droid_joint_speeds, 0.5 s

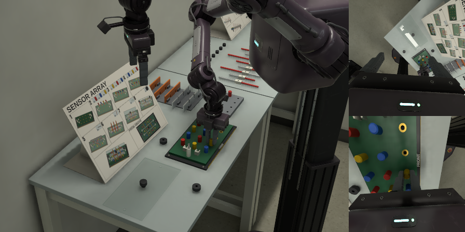R joints 25 60 -84 120 -51 -50 84, 202 -197 892, 0 0 -100, -71 71 0, 14. L joints 131 0 -117 74 -78 46 159, 512 -12 1336, 0 0 -100, 0 -100 0, 110. Torso joints 934. Base. Camera 764 1111 1967, -25 -79 -56, -95 30 0

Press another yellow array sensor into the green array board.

[-0.01, -0.03, -0.01, -0.07, 0.07, 0.01, -0.06, 1.00, 0.00, -0.01, -0.01, -0.02, 0.00, 0.01, -0.01, 0.00, -0.001, 0.000, 0.000, 0.000]
